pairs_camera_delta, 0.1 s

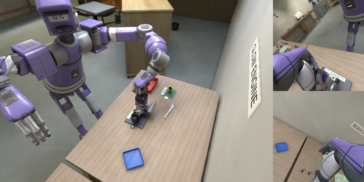R -308 103 499, 1 74 67, 79 41 -46, 96, tips 15 -12 123, 21 106 124, 4 106 125, -13 107 122. L 24 9 930, 1 74 68, 87 -34 36, 4, tips 17 -33 107, 18 -61 108, 6 -43 74, -10 -40 66. Base. Camera 796, -1 -74 -68

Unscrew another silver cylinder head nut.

R: position x=+0 y=+0 z=+0 | L: position x=-2 y=+3 z=+2 rotation rx=+0.4 ry=+19.6 rz=+17.9 grip=+1 thumb thumb_x=+0 thumb_y=+0 thumb_z=-1 index index_x=+0 index_y=+0 index_z=+0 middle middle_x=+0 middle_y=+0 middle_z=+0 ring ring_x=+0 ring_y=+0 ring_z=+0 | base forward=+0 left=+0 turn_left=+0.0
